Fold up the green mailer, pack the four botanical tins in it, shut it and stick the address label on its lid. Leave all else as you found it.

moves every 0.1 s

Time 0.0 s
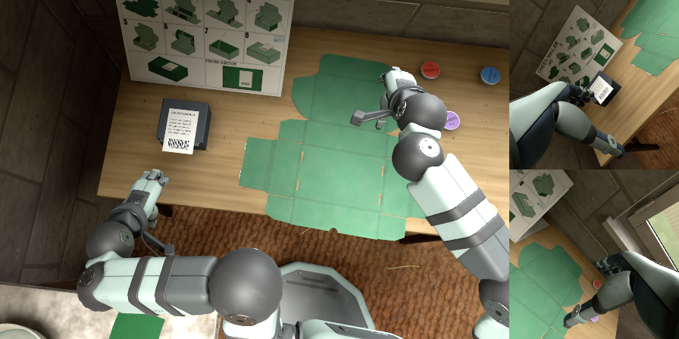C577 R566684325500600499518501598080t513490603i518589604m503590605r489590602e591638236 L454703278501600500483500401080t513510603i518411604m503410605r489410602e500626240

R501499498 L501499499
R501497498 L501497499
R501491499e499493501 L501491499e500492501
R501483499e499484502 L501482498e499483501
R501475498e499478501 L501475498e500477501
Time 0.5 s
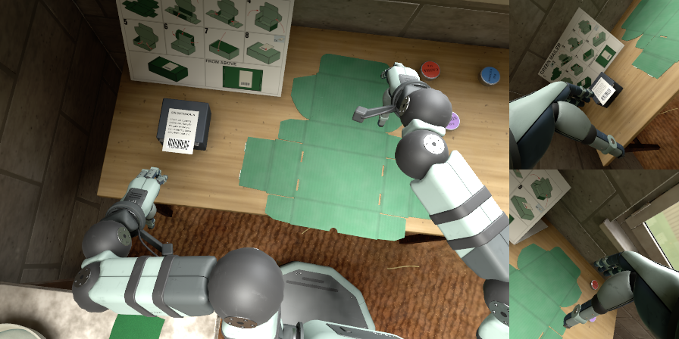C577 R566679325500600499518501598080t513490603i518589604m503590605r489590602e591635236 L454698278501600500483500401080t513510603i518411604m503410605r489410602e500623239

R501472498e497479501 L501471498e501477499
R501472499e497480501 L501472499e501477499
R501476499e499480501 L500476499e499478500
R501479499e500480501 L501479499e499479501
R501479499e500480501 L501478499e499479501
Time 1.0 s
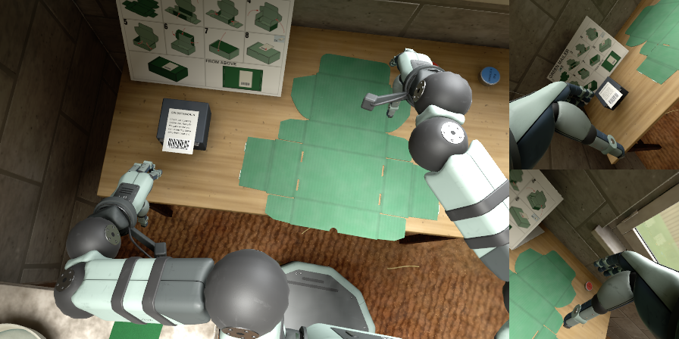C577 R566667325500600499518501598080t513490603i518589604m503590605r489590602e590623236 L454686278501600499483500401080t513510603i518411604m503410605r489410602e501611239

R501479498e500480501 L501479499e499479502
R501484498e502479502 L501484499e498480505
R501492498e502487502 L501492499e498488505
hold
R501500499
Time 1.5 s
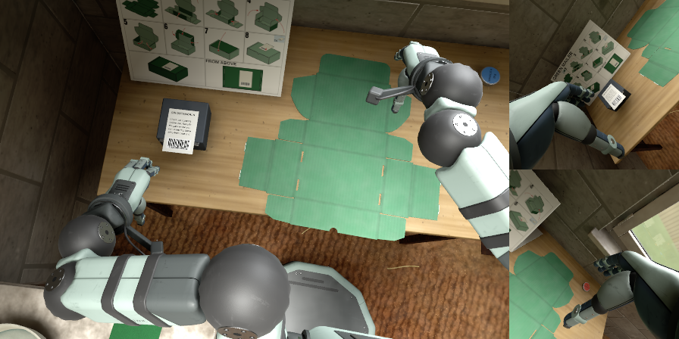C577 R566661325500600499518501598080t513490603i518589604m503590605r489590602e591615236 L454680278501600499483500401080t513510603i518411604m503410605r489410602e500603240

hold
hold
hold
Li499500500m500504500r500501500
Li498500500m500524497r500515501
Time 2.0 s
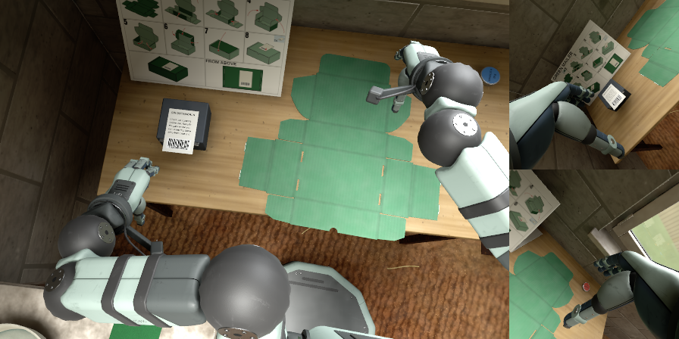C577 R566661325500600499518501598080t513490603i518589604m503590605r489590602e591615236 L454679278501600500483500401080t513510603i518411604m503411605r489410602e500603240

Li496500500m501545480r500540492
Li496500500m501544466r502552467
L501499498m501526463r502537454
hold
hold
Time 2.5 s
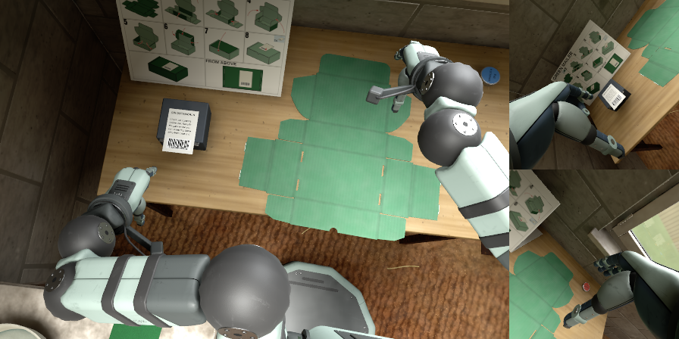C577 R566661325500600499518501598080t513490603i518589604m503590605r489590602e591615236 L454680278501600500483500401060t513511603i513412604m505463566r491466560e500603240

Lm500501497r500500495
hold
Rt500498499i500503498m500501499 Lm500500499
Rt500491496i500510495m500507497r500504498
Rt499485491i500516490m500514492r500510495
Rt499484489i500517488m500513491r500517489
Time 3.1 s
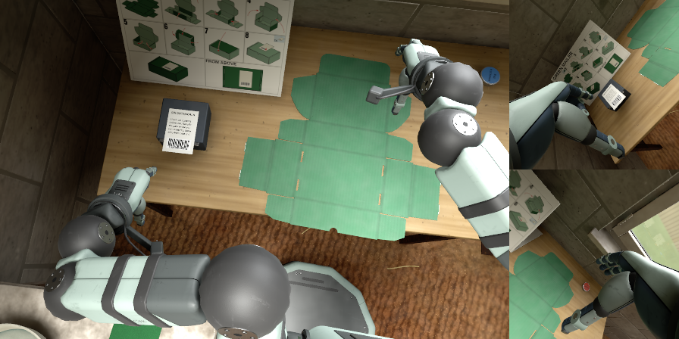C577 R566661325500600499518501598080t512482600i518598599m503597602r489594600e591615236 L454680278501600500483500401060t513511603i513412604m505463562r491466555e500603240

Rt500488490i500512490m500513490r500516488
Rm500509492
Rt501497496r500505495
hold
R502501498500499500500
